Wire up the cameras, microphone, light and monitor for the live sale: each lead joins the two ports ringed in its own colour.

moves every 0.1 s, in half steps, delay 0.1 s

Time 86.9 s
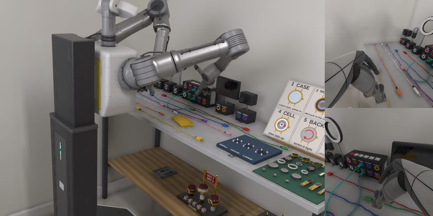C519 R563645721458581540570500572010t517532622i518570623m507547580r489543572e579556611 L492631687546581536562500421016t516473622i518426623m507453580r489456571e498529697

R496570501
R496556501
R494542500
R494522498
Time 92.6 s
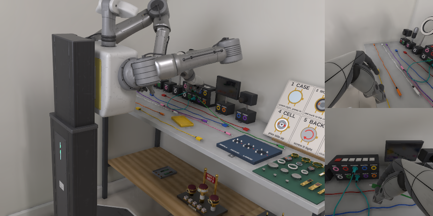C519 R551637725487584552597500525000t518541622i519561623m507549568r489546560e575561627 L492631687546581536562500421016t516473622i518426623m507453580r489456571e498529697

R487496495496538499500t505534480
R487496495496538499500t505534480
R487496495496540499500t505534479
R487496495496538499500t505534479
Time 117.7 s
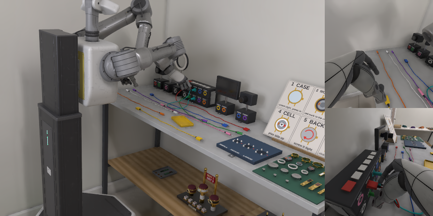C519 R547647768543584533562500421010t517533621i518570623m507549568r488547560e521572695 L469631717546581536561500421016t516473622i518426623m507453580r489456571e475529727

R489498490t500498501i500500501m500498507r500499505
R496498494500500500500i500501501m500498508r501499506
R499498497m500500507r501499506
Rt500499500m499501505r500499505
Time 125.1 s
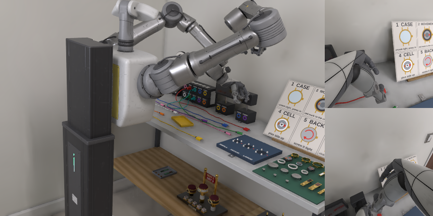C519 R610568658506581558599500489022t515524622i517577624m507547580r489544571e589528546 L610631663536582455422500437017t516473622i518425623m507453580r489456571e512532692

hold
hold
hold
hold
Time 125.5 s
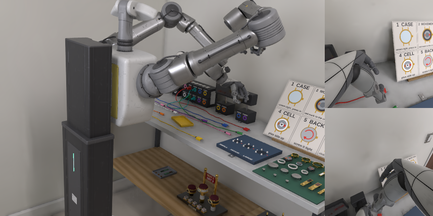C519 R611568658506581558599500489022t515524622i517577624m507547580r489544571e589528545 L610631662536582455422500438017t516473622i518425623m507453580r489456571e512532691

hold
hold
hold
L497518501
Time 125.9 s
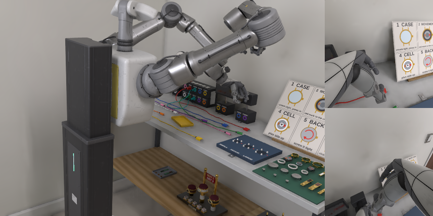C519 R610568658506581558599500489022t515524622i517577624m507547580r489544571e589528545 L610631663536582455422500438017t516473622i518425623m507453580r489456571e512532692

L496542505
L497562509
L496572511
L496576511
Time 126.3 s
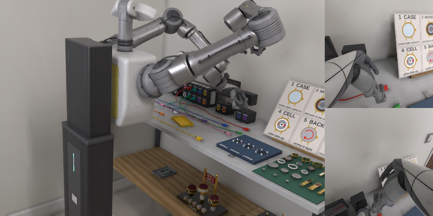C519 R610568658506581558599500489022t515524622i517577624m507547580r489544571e589528545 L610643664536582455422500438017t516473622i518425623m507453580r489456571e515543698

L496572511e515572524
L496558507e511560517
L494542504e509546511
L495522502e504526506
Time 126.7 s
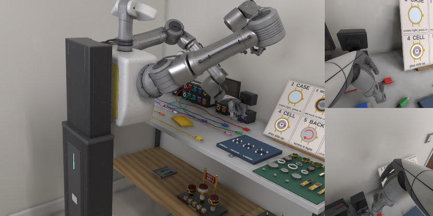C519 R610568658506581558599500489022t515524622i517577624m507547580r489544571e589528545 L610656666536582455422500438017t516473622i518425623m507453580r489456571e517555702

Le504512499
hold
hold
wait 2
L516508491500502500500i500501500
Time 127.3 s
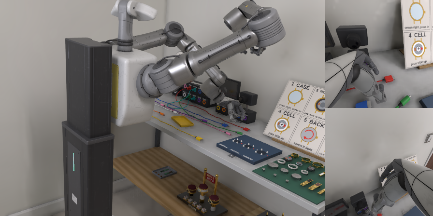C519 R610568658506581558599500489022t515524622i517577624m507547580r489544571e589528545 L610657666536582455422500437017t516473622i518425623m507453580r489456571e517556703

L534518482500504500500
L539526477
L534528482499502497500
L518530489499502497500
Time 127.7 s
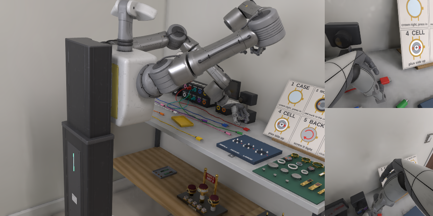C519 R610568658506581558599500489022t515524622i517577624m507547580r489544571e589528545 L617661662535582454421500439017t516473622i518426623m507453580r489456571e522562696

L505530498
L497518501
hold
hold
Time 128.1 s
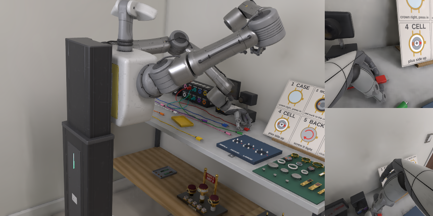C519 R610568658507581558599500489022t515524622i517577624m507547580r489544571e589528545 L618666662535581453420500440016t516472622i518426623m507453580r489456571e523566696

hold
Lt500499500i500501500
Lt500496500i500504500
hold
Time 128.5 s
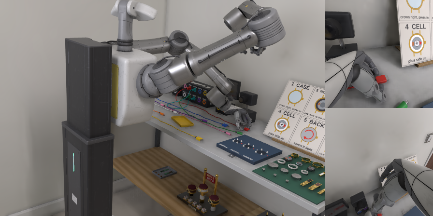C519 R610568658506581558599500489022t515524622i517577624m507547580r489544571e589528545 L618666662535581453420500440014t516471622i518428623m507453580r489456571e523567696

Lt501496501i501504501
L496500499t501496501i501504501
Li500505500
Lt501495500i500505500
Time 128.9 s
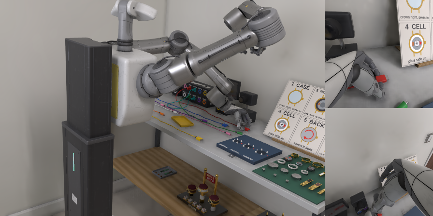C519 R610568658506581558599500489022t515524622i517577624m507547580r489544571e589528545 L619666662535581453420500440007t517466622i518432624m507453580r489456571e523567696

Lt500498500i500503499
Lt500494498i501506497m500500498r500500498
Lt501490496i502510495m500500496r500500497
Lt501489496i502510495r500500497
L496492501t500491498i501509497m500500497r500500497
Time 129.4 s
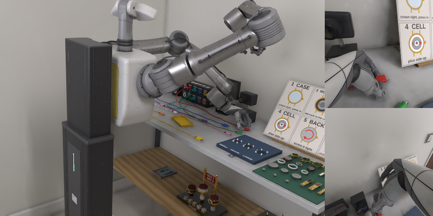C519 R610568658506581558599500489022t515524622i517577624m507547580r489544571e589528545 L619666662535581453420500440005t517465622i519434623m507453577r489456569e523567696

L496484501t500495499i501505498m500500497r500500497
L494478498t500496499i501504499m500500497r500500497
L493474496t500496499m500500497r500499497
L489470494t500496499m500500497r500499497
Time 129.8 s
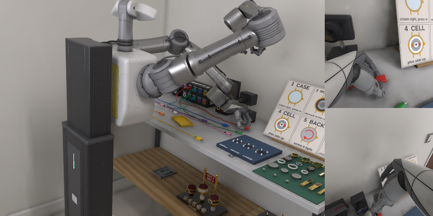C519 R610568658506581558599500489022t515524622i517577624m507547580r489544571e589528545 L618663661535581453420500440006t517465622i519434624m507453573r489456565e523563696

L487472494t500496499m500499497
L491480497
Lt500495499m500499499r500499499
hold
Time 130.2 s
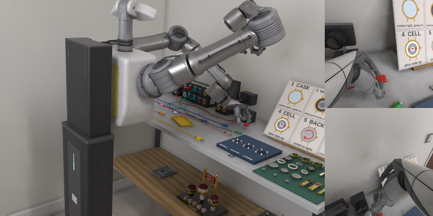C519 R610568658506581558599500489022t515524622i517577624m507547580r489544571e589528545 L617659660536581454420500440006t517465622i519433624m507452570r489455562e522560696

hold
hold
L479486518500496500500t500494498i501506497
L461472540500490500500t501488496i502512495m500500501r500500501
L447460558500488500500t501482493i503517491
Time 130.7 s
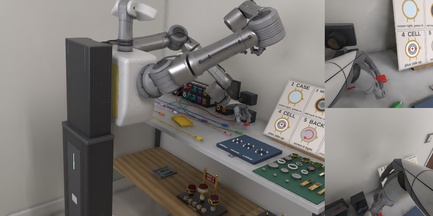C519 R611568658506581558599500489022t515524622i517577624m507547580r489544571e589528545 L615657663536581454422500438006t517465622i519434624m507452570r489454562e519558701

L438456564500486500500t502478491i504521488m500500499r500500499
L435454567500484500500t502474489i504524486r500499498e447456550
L436454569500484500500t503471486i506527483m500499498e445454545
L436456569499484502500t504468484i507529481e444456540
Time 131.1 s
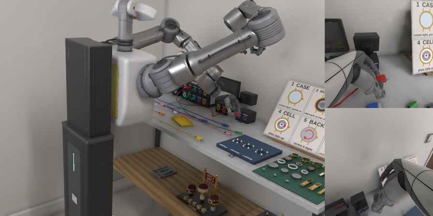C519 R610568658506581558599500489022t515524622i517577624m507547580r489544571e589528545 L603648677542581459429501430005t517465622i518435623m507452569r489454561e507549712

L437454567499486502500t504465481i507532477e440456539
L434454569500486500500t504465481e440460534
L434456570500484500500t504465481
L433462572499482502500t504466481
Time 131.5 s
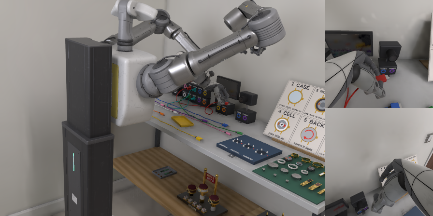C519 R610568658506581558599500489022t515524622i517577624m507547580r489544571e589528545 L590639691546581463437500422005t517464622i519434623m507451568r489453561e493540721

L433468574501482503500t504466481
L431476580502480501500t504466481e435478529
L429486584500476500500t504466481e435486529
L429494584499474502500t504466481e437494529
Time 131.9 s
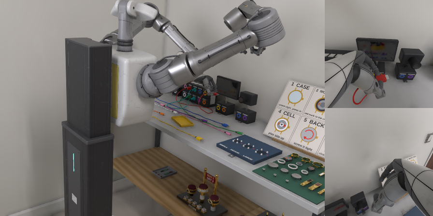C519 R610568658506581558599500489022t515524622i517577624m507547580r489544571e589528545 L576633708551581470449501414005t517464622i519434623m507451568r489453561e478535728

L427498585499474502500t504466481e438498527
L427498585502474501500t504466481e438500526
L427498585502474501500t503468483i506531479m500500499r500500499e440502522
L429498584500474500500t503467483e440502520
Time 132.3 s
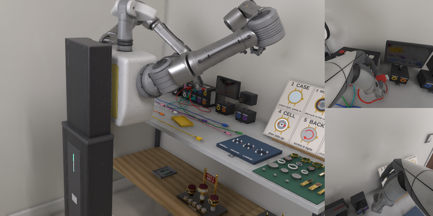C519 R610568658506581558599500489022t515524622i517577624m507547580r489544571e589528545 L562633727555581480466500406005t517464622i519434623m507451568r489453561e464535734

L429500584500474500500t504466481i507533477e433514524
L429500584499474502500t503469483i506530480e425526527
L429500586499474502500t502473487i505527484e432522521
L429498586502474501500t502478490i504522488m500499498r500499499e433522517
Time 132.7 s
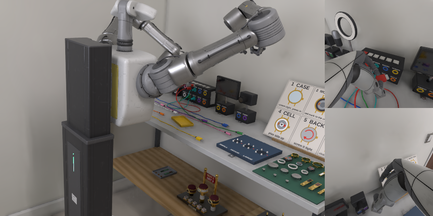C519 R610568658506581558599500489022t515524622i517577624m507547580r489544571e589528545 L547633745557581491485499401005t517464622i519434623m507451567r489453560e448538739

L430498582502474501500t501484493i503517492e433526515
L429498584500474500500t501484493i502516492m500500499
L431498584500474500500t501484493m500501501r500500501
L431498584502474501500t501484494
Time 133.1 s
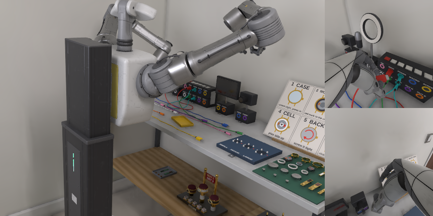C519 R610568658506581558599500489022t515524622i517577624m507547580r489544571e589528545 L533633764558581501503499400006t517464622i518434623m507450566r489453559e433542741

L432498582502474501500t501483494e452522505
L430498582500474500500t501483494m500500501r500501500
L429498584500474500500t501483494
L432496582500474500500t501483493
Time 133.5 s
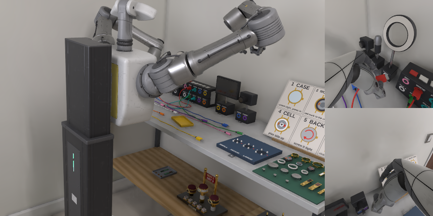C519 R610568658506581558599500489022t515524622i517577624m507547580r489544571e589528545 L518633783557581512522499402005t517464622i518434623m507451567r489453560e422546741

L432498582502474501500t501483493
L432502582502474501500t501483493
L435506579502476501500t501483494e497508501
L439516574500476500500t501483494e509510505
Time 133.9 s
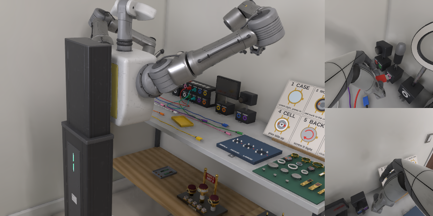C519 R610568658507581558599500489022t515524622i517577624m507547580r489544571e589528545 L504634801553581523540500408005t517464622i518434623m507451567r489454560e417548741

L445528568500478500500t501482492i504518491e507528511
L454540560502482501500t501478490i504521489e512536515
L459546554502484501500t502474488i504524486
L462548548502486501500t503472487i502527483
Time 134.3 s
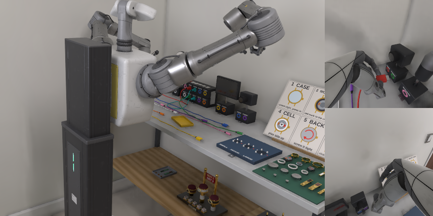C519 R610568658507581558599500489022t515524622i517577624m507547580r489544571e589528545 L493641816550582530552499415005t517464621i522435623m507451567r489454560e419554743

L465550547502486501500t503468484i504529480
L471550549502486501500t504465481i506532477
L481548549500488500500t504465481
L500540542500492500500t504465481i507532478
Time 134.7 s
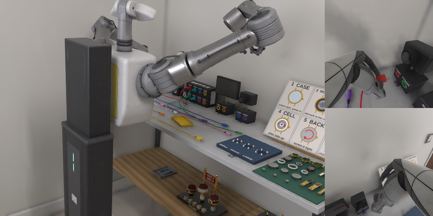C519 R610568658507581558599500489022t515524622i517577624m507547580r489544571e589528545 L486652828546582535561500420005t517464622i519434623m507451567r489454560e425561746

L519530538t504465481
L531522532502498501500t504465481
L532516524t504465481
L521506512t504465481
